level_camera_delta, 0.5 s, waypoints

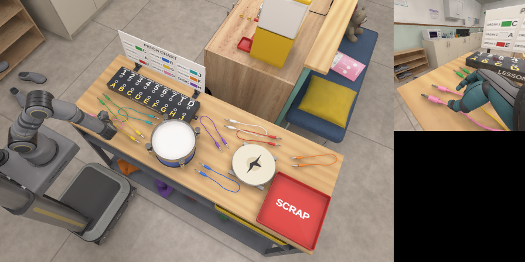R -518 1207 679, -69 71 16, 23 0 97, 16, tips 13 20 105, 13 60 105, 5 37 63. Base. Camera 1259, 0 89 45, 100 0 0

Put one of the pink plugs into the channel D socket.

R490504501500500500497t499501500i499497500m501500500 B500500500
